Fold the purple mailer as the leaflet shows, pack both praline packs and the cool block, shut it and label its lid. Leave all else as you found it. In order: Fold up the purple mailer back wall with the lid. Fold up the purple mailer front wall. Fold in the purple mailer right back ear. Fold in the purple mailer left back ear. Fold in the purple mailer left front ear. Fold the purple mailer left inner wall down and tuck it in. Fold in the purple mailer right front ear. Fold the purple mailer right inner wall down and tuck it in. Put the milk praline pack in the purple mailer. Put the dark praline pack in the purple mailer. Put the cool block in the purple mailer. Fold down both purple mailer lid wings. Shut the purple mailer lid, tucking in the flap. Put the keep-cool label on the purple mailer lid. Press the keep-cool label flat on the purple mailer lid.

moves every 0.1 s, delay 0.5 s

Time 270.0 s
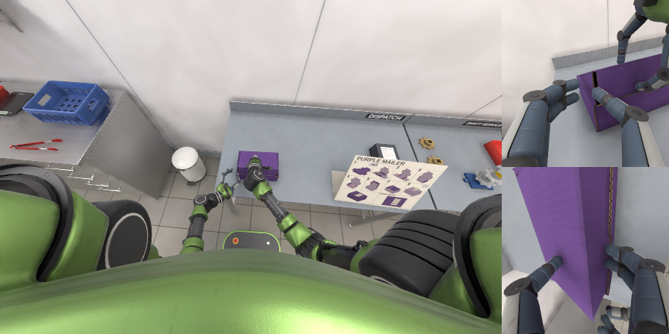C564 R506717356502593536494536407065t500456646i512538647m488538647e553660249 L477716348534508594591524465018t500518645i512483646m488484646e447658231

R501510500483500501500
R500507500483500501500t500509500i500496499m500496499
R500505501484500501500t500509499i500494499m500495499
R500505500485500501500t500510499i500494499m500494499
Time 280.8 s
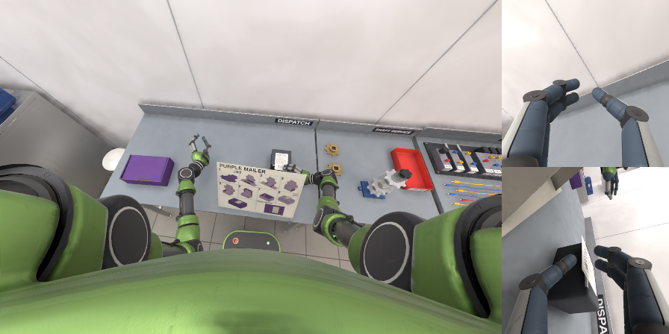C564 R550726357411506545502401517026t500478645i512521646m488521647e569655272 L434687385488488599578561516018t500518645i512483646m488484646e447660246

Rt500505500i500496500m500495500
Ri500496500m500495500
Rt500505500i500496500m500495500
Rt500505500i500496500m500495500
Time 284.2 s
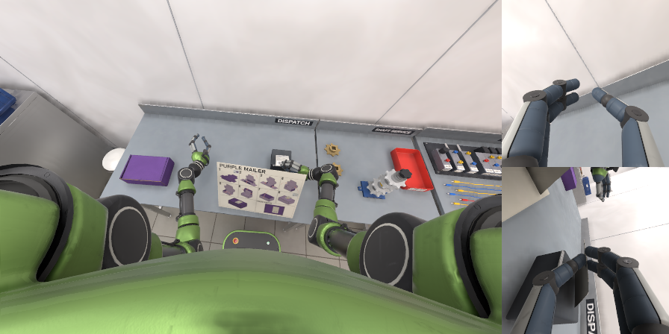C564 R546713358411506546502401517000t500494645i512508646m488507647e564658264 L434686385488488599578561516018t500518645i512483646m488484646e447660246

hold
hold
hold
hold
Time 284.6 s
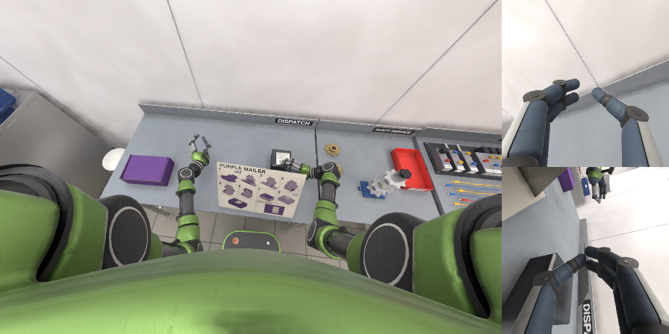C564 R546709358411506546502401517000t500494645i512508646m488507647e563658261 L434687385488488599578561516018t500518645i512483646m488484646e447660246

R499500499
Ri500493496m500494497
hold
hold
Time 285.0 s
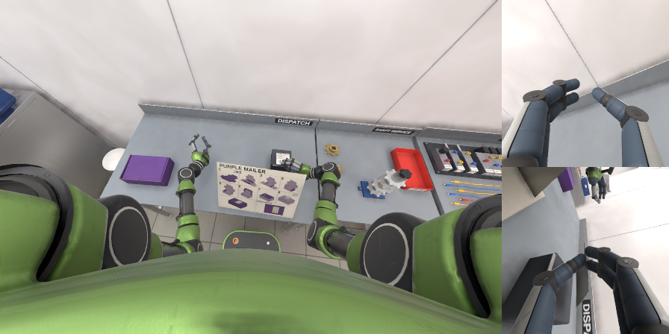C564 R546709358411506546502401517000t500494645i512508646m488507647e563658262 L434687385488488599578561516018t500518645i512483646m488484646e447660246

hold
R498484511504497498500
R497469523508493495500
R495456533512490493500
R493452535513489493500
R491450533514488493500
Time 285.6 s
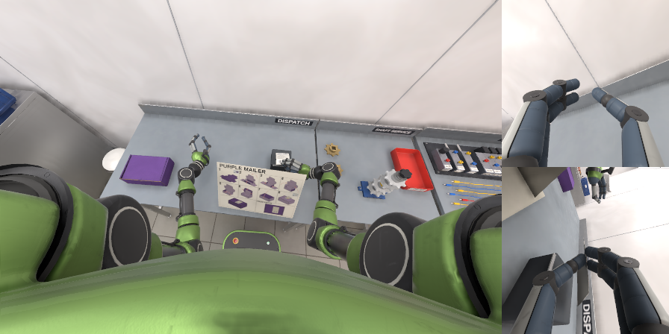C564 R546709358411506546502401517000t500494645i512508646m488507647e563658262 L434687385488488599578561516018t500518645i512483646m488484646e447660246

R489449531514488493500
R488447529514488493500
R488449527514489493500
R490463519
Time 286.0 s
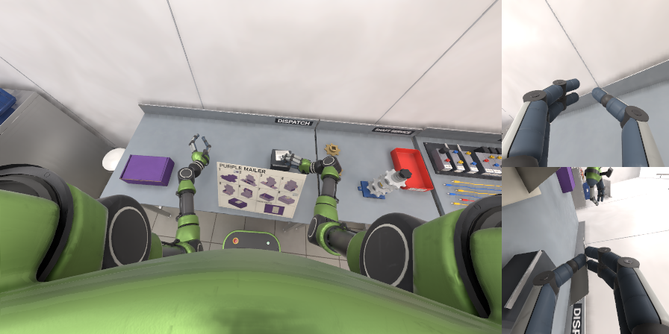C564 R545702364409507541497401510000t500494645i512508646m488507647e564658266 L434686385488488599578561516018t500518645i512483646m488484646e447660246

R494479510
R498492502502499499500
hold
hold
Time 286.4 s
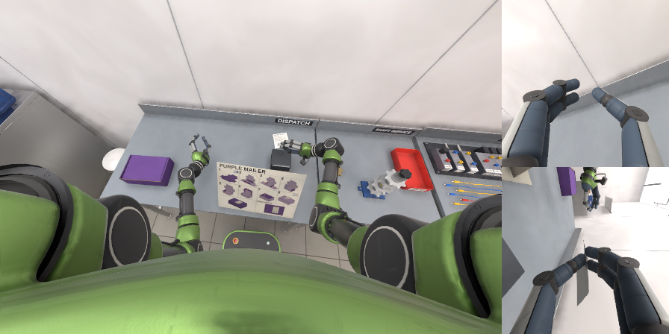C564 R542686374405509530489401494000t500494645i512508646m488507647e566655275 L434687385488488599578561516018t500518645i512483646m488484646e447660246

R500500499
B500502500
B500508500
R499499499 B499518500
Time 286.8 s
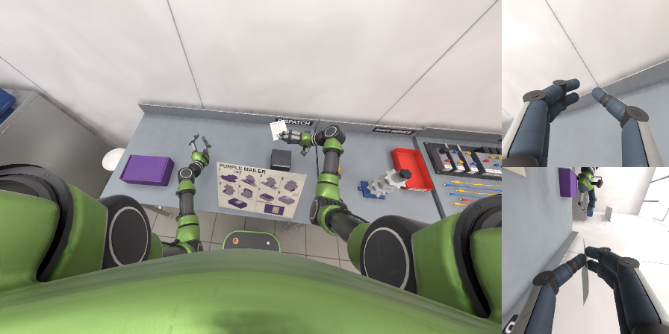C564 R540677379404511524485402485000t500494645i512508646m488507647e566653280 L434687385488488599578561516018t500518645i512483646m488484646e447660246

B499527499
B499536499
B498544499
B498551499
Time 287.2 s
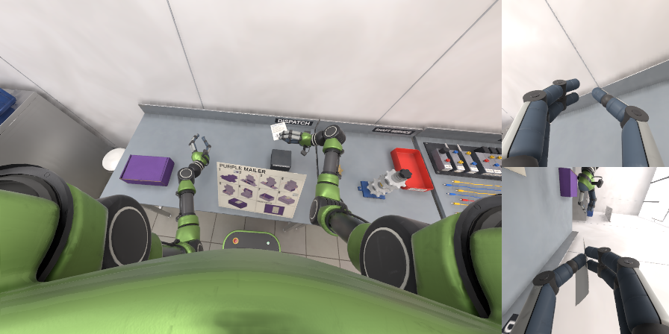C564 R540677379404511524485402484000t500494645i512508646m488507647e566653280 L434686385488488599578561516018t500518645i512483646m488484646e447660246

B498556499
B498561499
B497565499
B497567498
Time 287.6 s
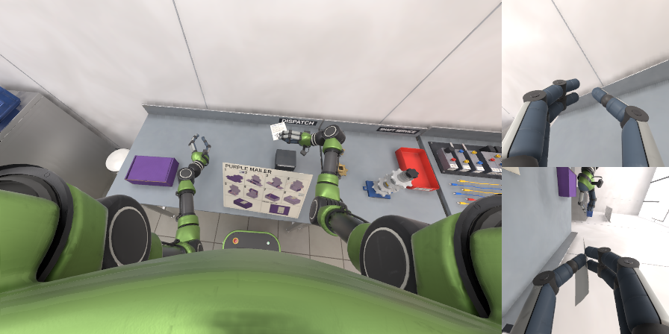C564 R539677379404511524485402484000t500494645i512508646m488507647e564653280 L433686385488488599578561516018t500518645i512483646m488484646e445660246

B498568498
B498568498
B497567499
B497564499
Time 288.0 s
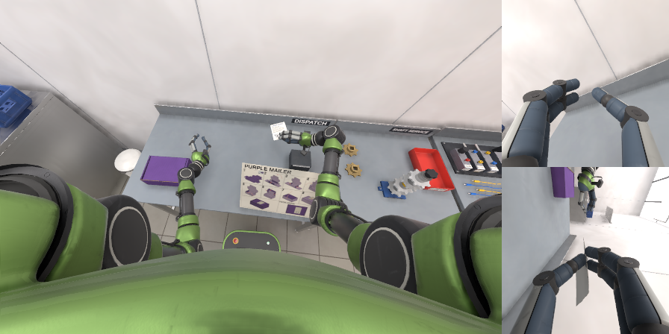C564 R540677379404511524485402484000t500494645i512508646m488507647e566653280 L434686385488488599578561516018t500518645i512483646m488484646e447660246

B498560499
B498555499
B498549499
B498541499
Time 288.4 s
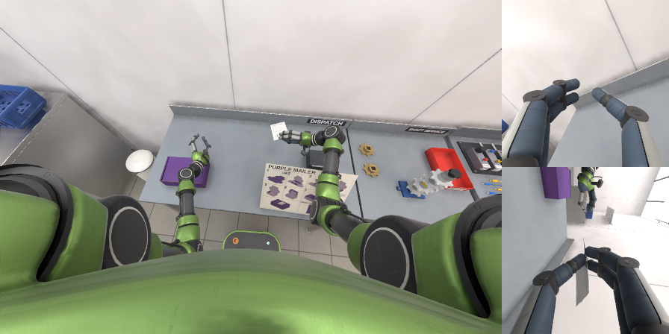C564 R540677379404511524485402484000t500494645i512508646m488507647e566653280 L434686385488488599578561516018t500518645i512483646m488484646e447660246

B499533499
B499524499
B500515500
B500507500
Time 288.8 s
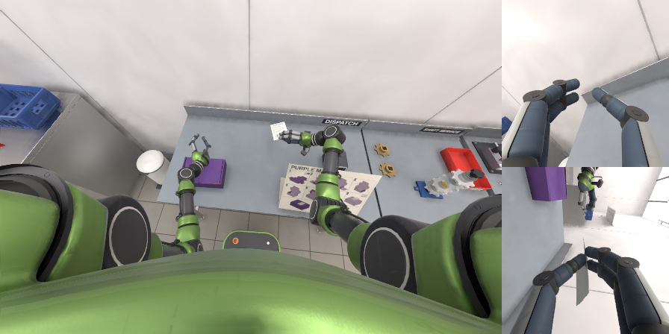C564 R540677379404511524485402484000t500494645i512508646m488507647e567653280 L434687385488488599578560516018t500518645i512483646m488484646e448660246

hold
hold
hold
hold
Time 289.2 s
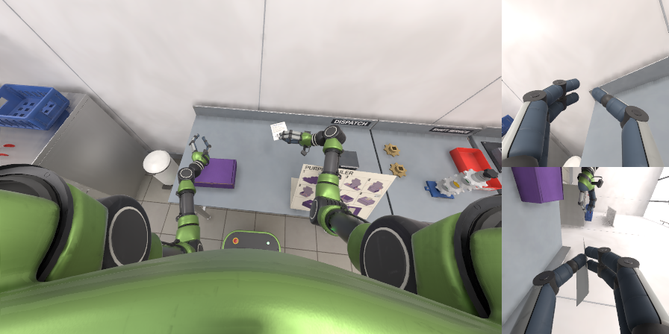C564 R541677379404511524485402484000t500494645i512508646m488507647e568653280 L435687385488488599578560516018t500518645i512483646m488484646e449660246

hold
R477499504498502501500
R456500508496504503500
R439500510494505504500
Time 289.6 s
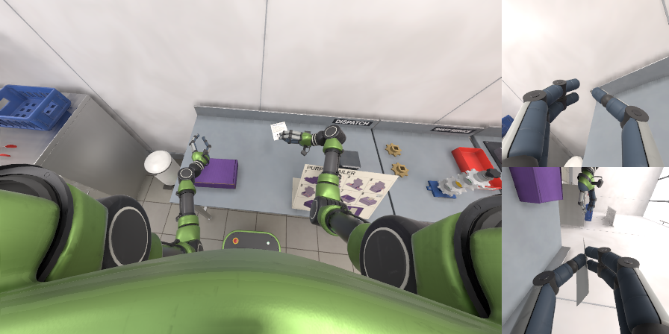C564 R540677379404511524485402484000t500494645i512508646m488507647e566653280 L434687385488488599578561516018t500518645i512483646m488484646e447660246

R433501508493506504500
R431503503492506505500
R430505498492506505500
R431507493492505505500
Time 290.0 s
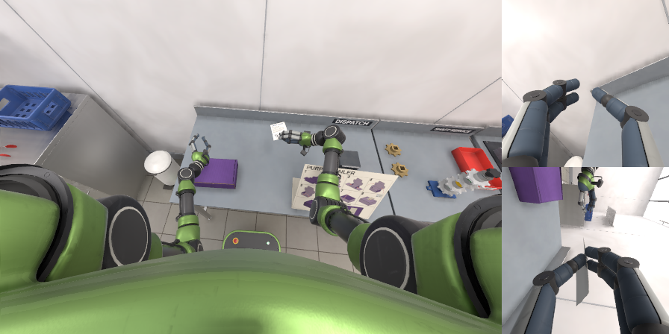C564 R539677379404511525485402485000t500494645i512508646m488507647e566653280 L434687385488488599578561516018t500518645i512483646m488484646e447660246

R432508489491505505500 L501499500499500498500
R434511483491504505500 L503498505493501489500t500496498i500503499m500503499
R436515478490504504500 L506498510485501479500t500498500i500502500m500501500
R439518473490504504500 L509503512477501471500t500495498i500503499m500504499
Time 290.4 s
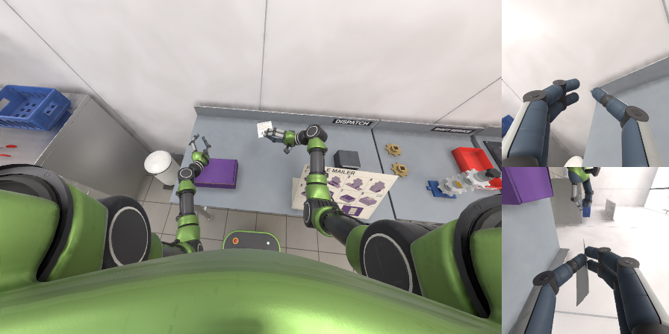C564 R518677383405508530489401493000t500494645i512508646m488507647e560654279 L434687385488488599578561516018t500518645i512483646m488484646e447660246

R442521469489503503500 L511511511471500467500t500491497i500506498m500507498
R445524464489503503500 L512517507467498467500t500501501i500499501m500499501
R449526461489503503500 L512520502464496469500t500499500i500502500m500501500
R452528457489503502500 L511521495462493471500t500505502i500497501m500496501
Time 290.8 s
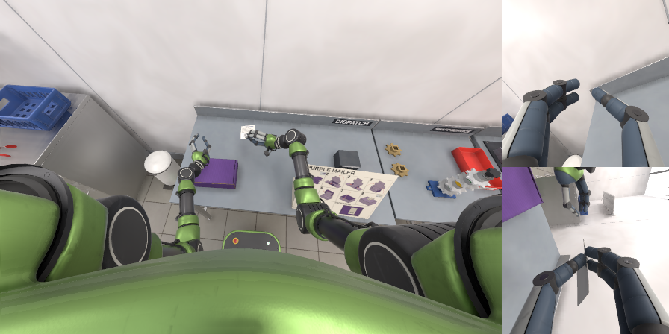C564 R496680380406506534495400503000t500494645i512508646m488507647e554655276 L434687385488491599580558515017t500518645i512484646m488484646e447660246

R456529455489502502500 L509520489461491473500i500498501
R459530452489502501500 L507518483460488476500
R464528453489502501500 L505515478459485478500
R475521465492502500500 L504510473459483481500
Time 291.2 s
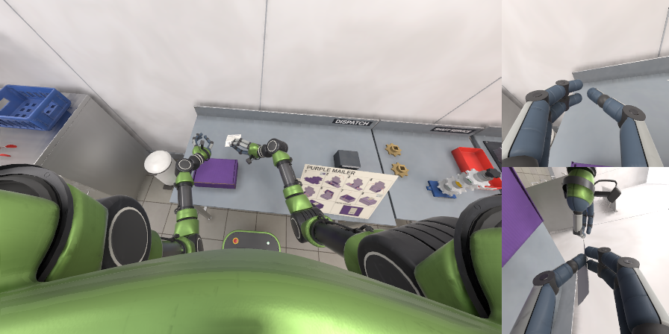C564 R477686372407507537499401515000t500494645i512508646m488507647e549656270 L438690389491523597595531502006t500511643i512488645m488489645e446660252

R487511480 L503507469459481483500
L502501467459478486500
L501498467461477488500
L501496475472483492500
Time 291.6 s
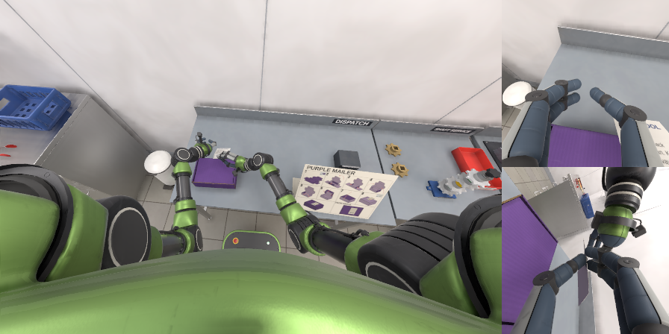C564 R461696358408509539502404527000t500494645i512508646m488507647e547658264 L441698387496563577600501504013t500515645i512485647m488485646e444660258

hold
hold
hold
L500499498
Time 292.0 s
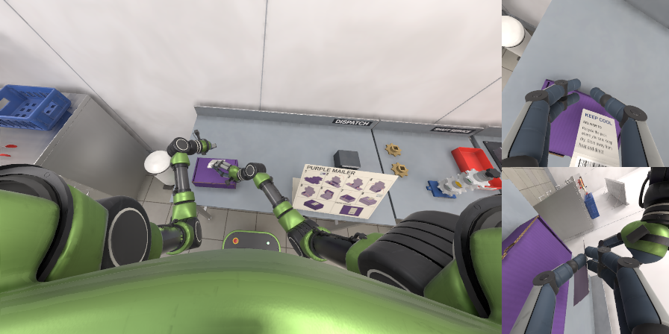C564 R455701350409512540503406534000t500494645i512508646m488507647e547659260 L442702377500591541596489526014t500516645i512485647m488485646e443659265

hold
hold
hold
R501499499 L502500499
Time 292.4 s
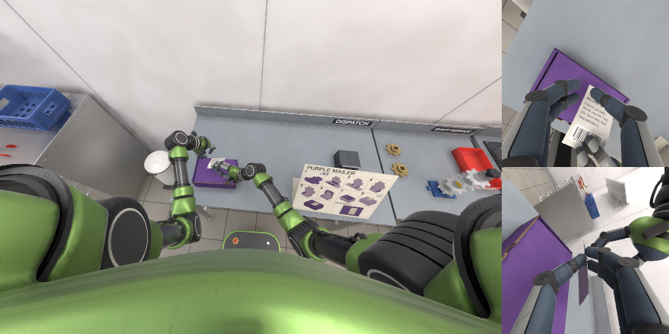C564 R455701350409512540503406534000t500494645i512508646m488507647e547659260 L442701370502598518590491543014t500516645i512485647m488485646e442659269

hold
R502499499
hold
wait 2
R500508499
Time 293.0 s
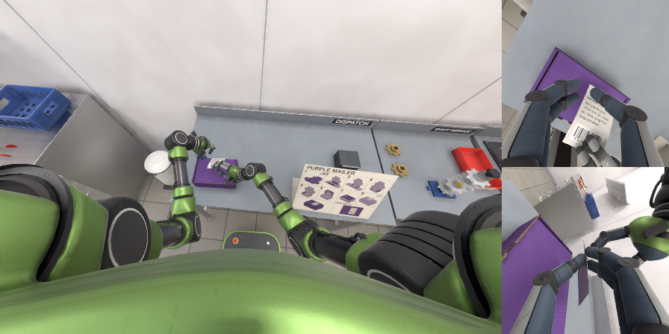C564 R455701350409512540503406534000t500494645i512508646m488507647e547659260 L441701370502598518590491543014t500516645i512485647m488485646e442659269

R500517498
R500524498
R500525498499500500500
R500521496492500501500
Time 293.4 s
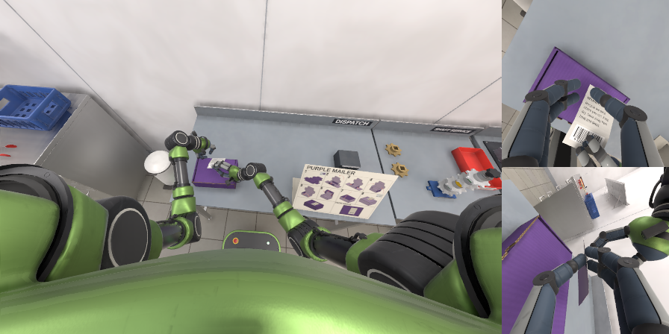C564 R455701350409512540503406534000t500494645i512508646m488507647e547659260 L442701370502598518590491543014t500516645i512485647m488485646e442659269

R500515494485500501500
R500509494482500501500
R500505495483500501500
R500504496485500501500
